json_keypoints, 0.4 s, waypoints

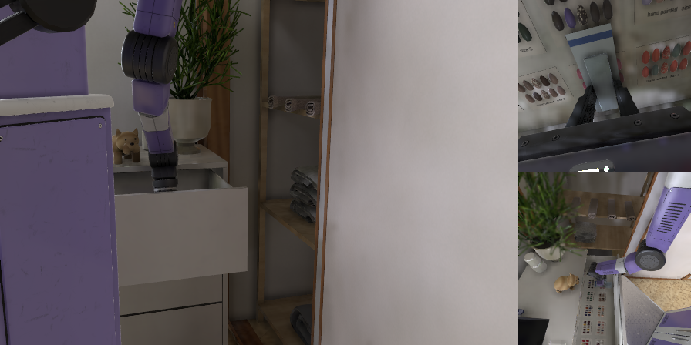R 372 106 21, -21 -21 -96, 71 -71 0, 32. Camera -631 -639 494, 88 43 -20, 44 -90 2
{"arm": {"points": [397.5, 131.5, 135.4, 354.2, 124.8, 20.8, 390.8, 88.0, 20.8]}}

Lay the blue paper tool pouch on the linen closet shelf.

{"arm": {"points": [397.8, 132.8, 177.1, 358.8, 126.6, 61.2, 394.1, 93.2, 61.3]}}
